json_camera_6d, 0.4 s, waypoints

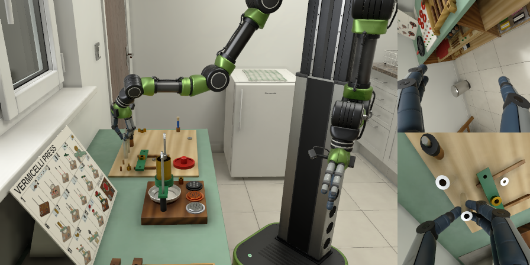R -319 17 1493, 3 93 36, 93 11 -36, 5, tips 0 -11 144, 12 11 146, -12 11 146. L 359 179 954, -34 88 -33, 33 44 84, 126, tips 0 75 145, 12 -74 147, -12 -74 147. Base. Camera 683, 1 -93 -37
{"right": {"position": [-0.319, 0.017, 1.493], "rotation": [0.373, -0.347, 0.861, 0.928, 0.109, -0.357], "gripper": 0.005, "thumb": [0.000, -0.011, 0.144], "index": [0.012, 0.011, 0.146], "middle": [-0.012, 0.011, 0.146]}, "left": {"position": [0.359, 0.179, 0.954], "rotation": [-0.880, -0.181, 0.438, 0.327, 0.437, 0.838], "gripper": 0.126, "thumb": [0.000, 0.075, 0.145], "index": [0.012, -0.074, 0.147], "middle": [-0.012, -0.074, 0.147]}, "base": [0.000, 0.000, 0.000]}

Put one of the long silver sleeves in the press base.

{"right": {"position": [-0.318, -0.002, 1.482], "rotation": [0.373, -0.347, 0.861, 0.928, 0.110, -0.357], "gripper": 0.000, "thumb": [0.000, 0.005, 0.136], "index": [0.012, -0.001, 0.140], "middle": [-0.012, -0.003, 0.140]}, "left": {"position": [0.358, 0.179, 0.954], "rotation": [-0.880, -0.181, 0.438, 0.327, 0.438, 0.838], "gripper": 0.126, "thumb": [0.000, 0.075, 0.145], "index": [0.012, -0.074, 0.147], "middle": [-0.012, -0.074, 0.147]}, "base": [0.000, 0.000, 0.000]}
